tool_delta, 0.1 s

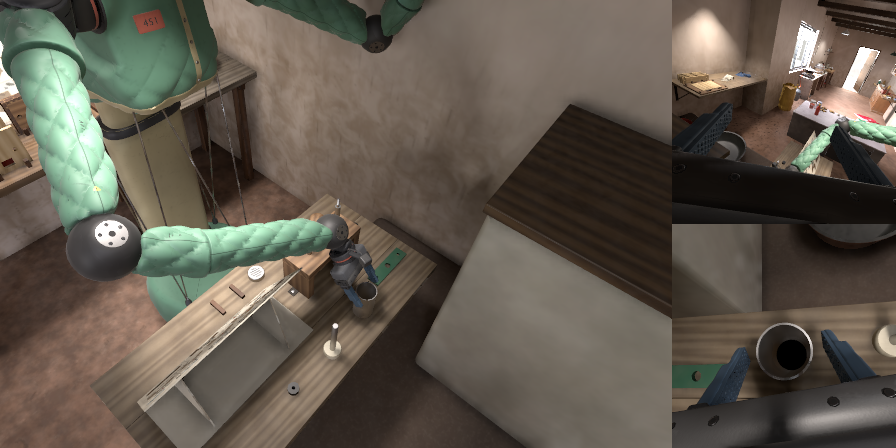R 141 983 606, 50 81 -30, -51 0 -86, 81. L 294 229 1036, -22 7 -97, -98 0 22, 110. Camera 1084, 5 76 65, 100 -6 0

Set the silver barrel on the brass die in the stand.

R496500510500500500500 L500500500500500500500
